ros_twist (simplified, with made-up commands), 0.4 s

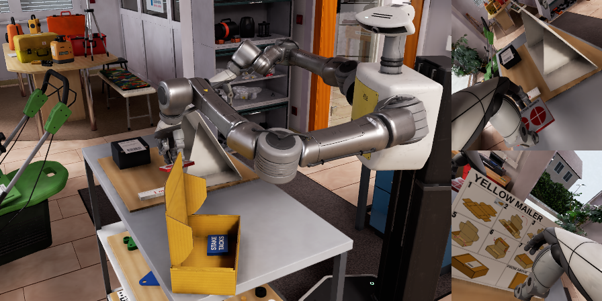R 576 -235 207, 7 1 -100, 99 14 7, 74, tips 11 6 134, 26 97 136, 7 96 135, -11 43 71. L 700 129 158, -13 23 -97, -50 83 26, 52, tips 12 -10 134, 25 -79 135, 7 -79 135, -11 -46 60. Base. Camera 572 1304 692, -2 -92 -39, -100 3 -2

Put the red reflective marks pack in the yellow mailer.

right_twist: {linear: {x: 0.000, y: -0.001, z: 0.000}, angular: {x: 0.00, y: 0.00, z: 0.00}}
right_gripper: {position: 0.075}
right_thumb: {thumb_x: 0.000, thumb_y: 0.000, thumb_z: 0.000}
right_index: {index_x: 0.000, index_y: 0.000, index_z: 0.000}
right_middle: {middle_x: 0.000, middle_y: 0.000, middle_z: 0.000}
right_ring: {ring_x: 0.000, ring_y: 0.000, ring_z: 0.000}
left_twist: {linear: {x: -0.143, y: 0.159, z: 0.104}, angular: {x: 0.24, y: 0.15, z: 0.11}}
left_gripper: {position: 0.038}
left_thumb: {thumb_x: 0.000, thumb_y: 0.000, thumb_z: 0.000}
left_index: {index_x: 0.000, index_y: 0.000, index_z: 0.000}
left_middle: {middle_x: 0.000, middle_y: 0.000, middle_z: 0.000}
left_ring: {ring_x: 0.000, ring_y: 0.000, ring_z: 0.000}
cmd_vel: {linear: {x: 0.000, y: 0.000}, angular: {z: 0.000}}
